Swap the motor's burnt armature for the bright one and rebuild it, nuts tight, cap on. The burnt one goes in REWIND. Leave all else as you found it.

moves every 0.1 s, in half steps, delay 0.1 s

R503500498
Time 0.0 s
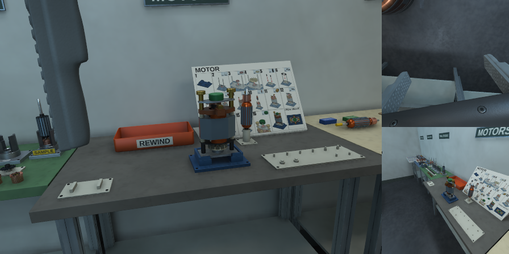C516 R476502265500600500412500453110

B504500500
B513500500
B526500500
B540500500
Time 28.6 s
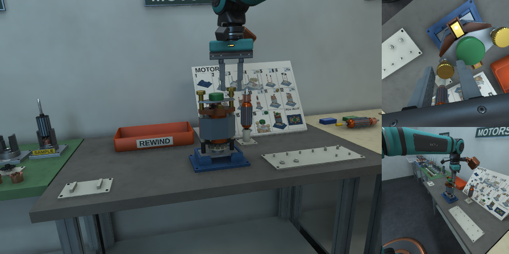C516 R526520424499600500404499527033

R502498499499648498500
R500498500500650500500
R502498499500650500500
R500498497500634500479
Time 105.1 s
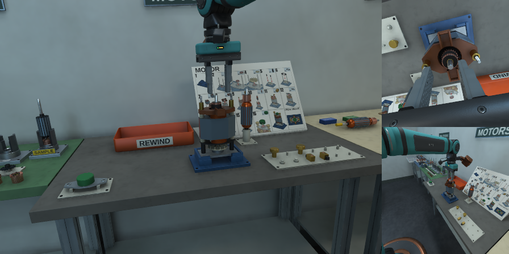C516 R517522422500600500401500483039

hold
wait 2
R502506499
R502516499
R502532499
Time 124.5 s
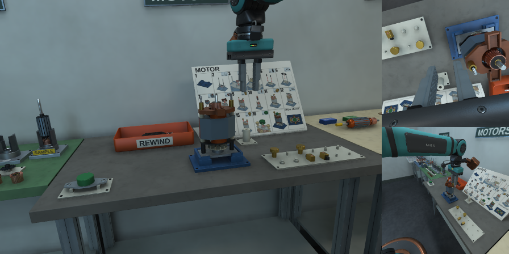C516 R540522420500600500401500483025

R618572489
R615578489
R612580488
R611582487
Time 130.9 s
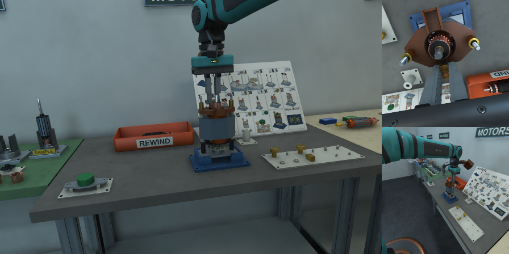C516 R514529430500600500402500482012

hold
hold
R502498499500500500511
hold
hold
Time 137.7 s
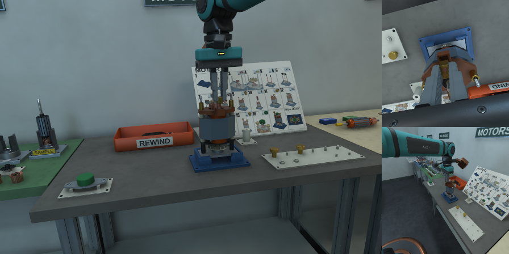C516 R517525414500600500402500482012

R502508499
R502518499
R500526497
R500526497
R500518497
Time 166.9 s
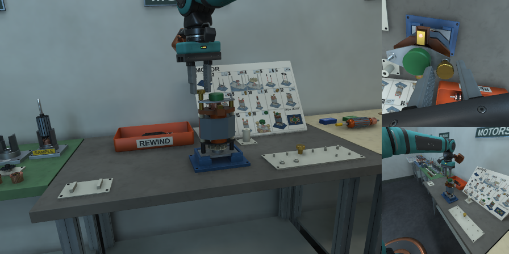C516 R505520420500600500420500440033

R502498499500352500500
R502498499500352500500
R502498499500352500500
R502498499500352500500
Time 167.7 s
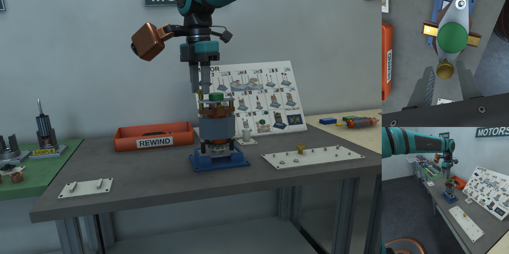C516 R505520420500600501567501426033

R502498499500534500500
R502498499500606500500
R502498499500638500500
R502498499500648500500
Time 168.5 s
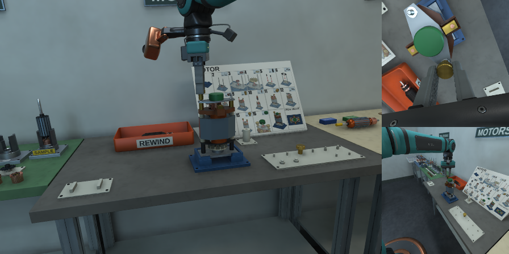C516 R505520420500600500487500401023

R502498499500648500500
R502498499500648500500
R502498499500650500500
R500498497500650500500
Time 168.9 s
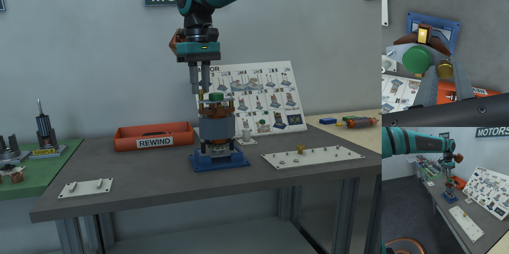C516 R505520420500600500412500452023

R500498497500650500500
R500498497500648500500
R500498497500648500500
R500498497500648500500
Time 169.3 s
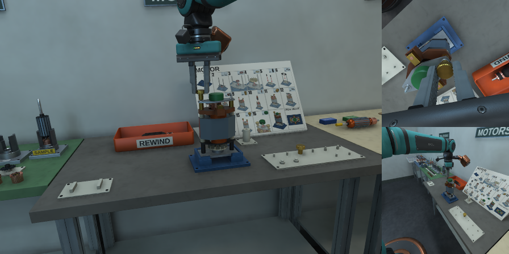C516 R505520420500600500406500533023

R500498497500650500500
R500498497500650500500
R500498497500650500500
R500498497500648500500
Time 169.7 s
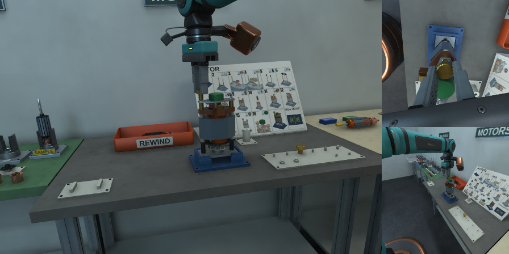C516 R505520420500600500462500592023

R499498498500648500500
R499498498500648500500
R499498498500642500500
R499498498501602502500
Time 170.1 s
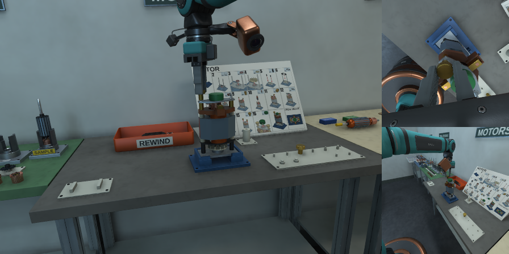C516 R505520420500600500542500591023

R499498498501558502500
hold
hold
hold
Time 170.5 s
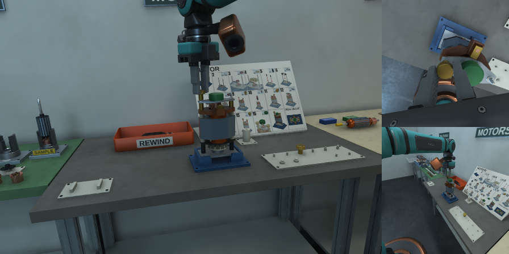C516 R505520420500600500571500570023

hold
R499498498500452500510
R499498498500406500500
R500498500500366500500
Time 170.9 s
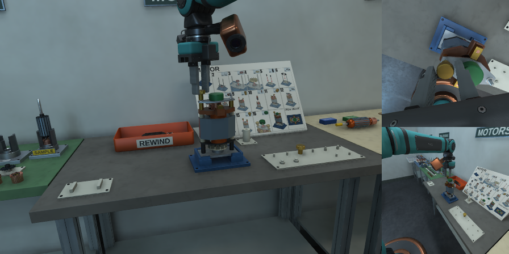C516 R505520420500600500563500577033

R502496499500354500500
R502496499500352500500
R502498499501352502500
R502498499503352500500
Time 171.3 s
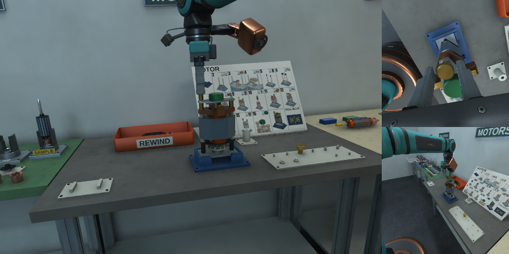C516 R505520420500600499489501599033

R502498499503350500500
R500496497502350499500
R500498497500350500500
R502498499500352500500
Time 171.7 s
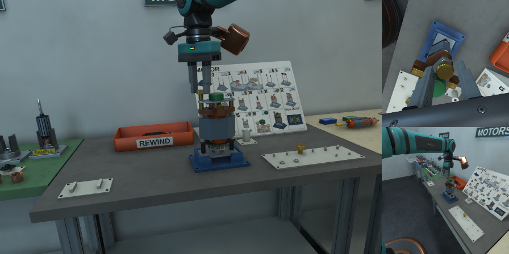C516 R505520420500600500418500558033

R503498498501352502500
R503498498501352502500
R500496497501352502500
R502498499501352502500
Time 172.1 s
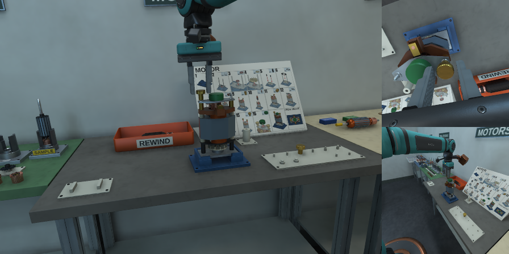C516 R505520420500600500402500479033

R502498499500350500500
R502498499500350500500
R502498499500350500500
R502498499500352500500
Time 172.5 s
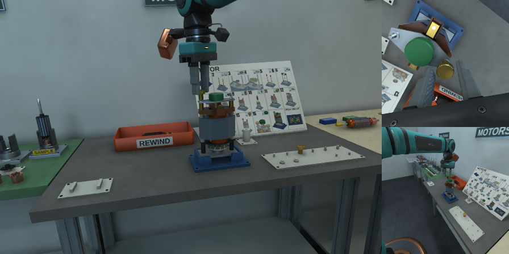C516 R505520420501600500451500413033

R502498499498352501500
R502496499498352501500
R502496499498352501500
R502498499500352500500
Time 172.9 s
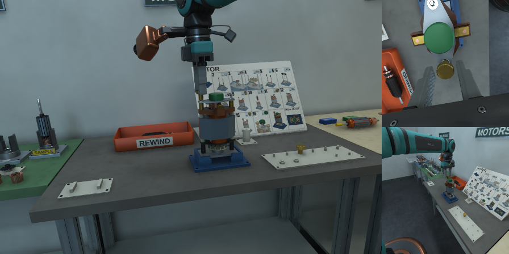C516 R505520420500600500531500405033

R500498497500366500479
R500498497500444500500
R500498497500534500500
R502498499498606501500
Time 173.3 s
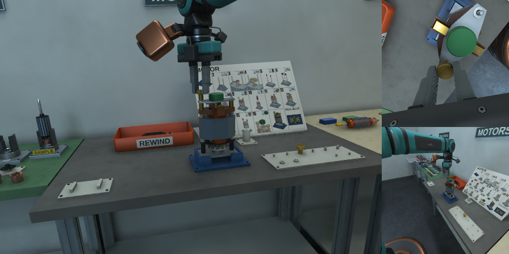C516 R505520420500600501579501439023

R502498499498638501500
R502498499498648501500
R502498499500650500500
R502498499500648500500
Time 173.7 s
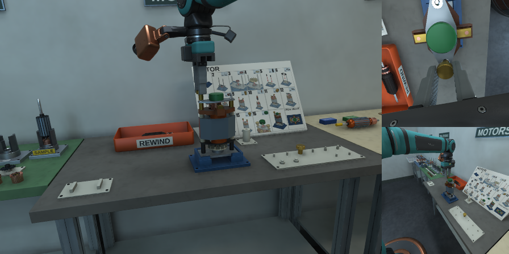C516 R505520420500600500518500402023

R500498497500648500500
R500498497500648500500
R500498497500650500500
R500498497500650500500
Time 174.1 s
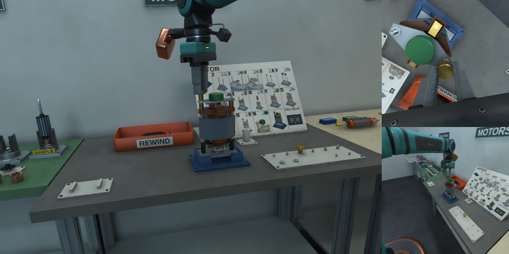C516 R505521420500600500439500421023

R502498499500648500500
R502498499500648500500
R502498499500648500500
R500498497500650500500
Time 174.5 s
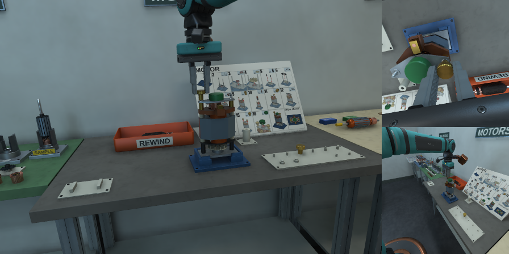C516 R505521420500600500400500492023

R500498497500650500500
R500498497500650500500
R500498497500648500500
R500498497500648500500
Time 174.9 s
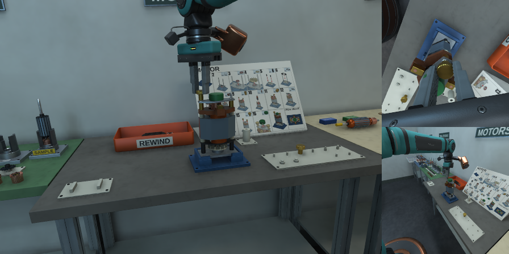C516 R505521420500600500427500569023

R502498499500648500500
R502498499500650500500
R502498499500650500500
R502498499500650500500
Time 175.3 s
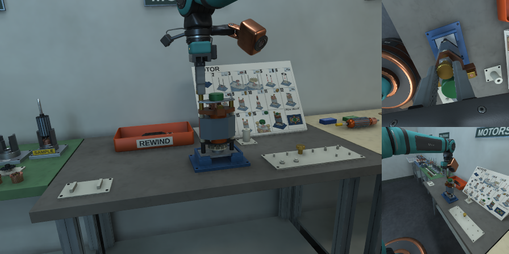C516 R505521420500600500502500600023

R499498498500640500500
R499498498500602500500
hold
R502498499501522502500
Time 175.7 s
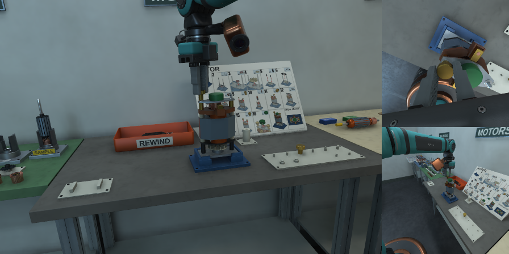C516 R505521420500600500567500574023

hold
hold
hold
R499498498500454500510
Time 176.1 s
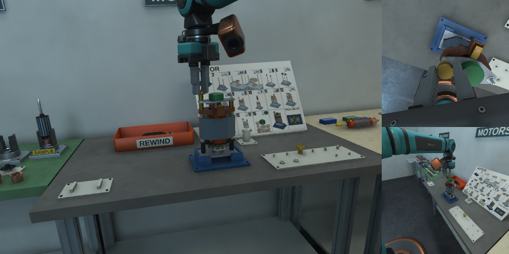C516 R505521420500600500571500570023

R499498498500406500500
R500498497500368500500
R502496499501354502500
R502496499501352502500
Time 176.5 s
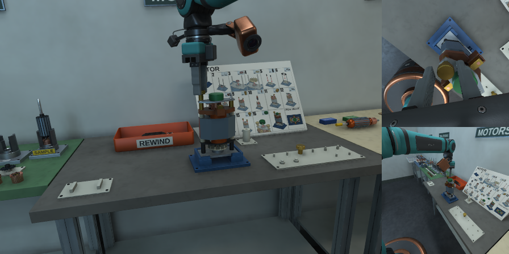C516 R505521420500600500539500592033

R502498499503350500500
R502498499502350499500
R500498497502350499500
R500496497502352499500
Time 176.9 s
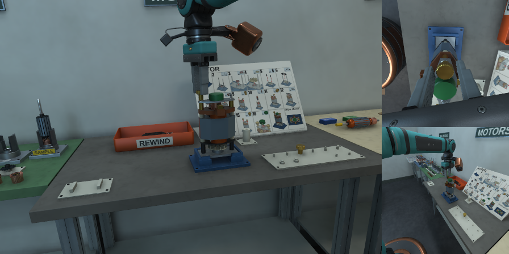C516 R505521420500600500449500586033

R502498499501352502500
R502498499501352502500
R502498499501352502500
R502498499501352502500
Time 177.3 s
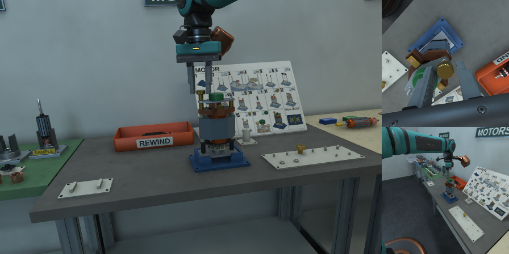C516 R505521420500600500402500520033

R502498499500350500500
R502498499500350500500
R502498499500350500500
R500496497501352502500
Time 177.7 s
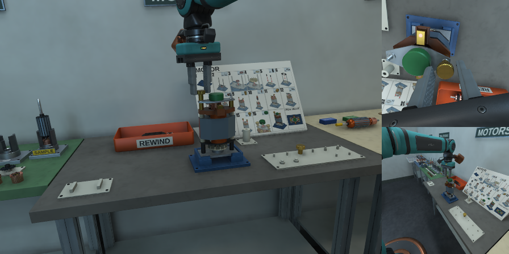C516 R505521420501600500420500440033

R500496497501352502500
R502496499501352502500
R502498499500352500500
R502498499500352500500
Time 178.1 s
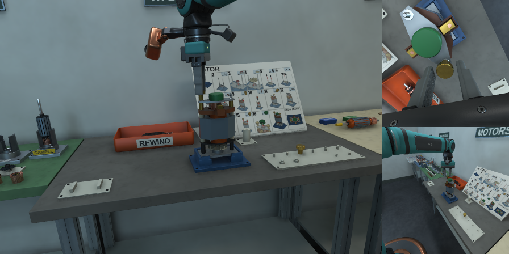C516 R505521420500600501490501401033

R502498499499350498500
R502498499499350498500
R502498499497366500479
R502498499498444501500
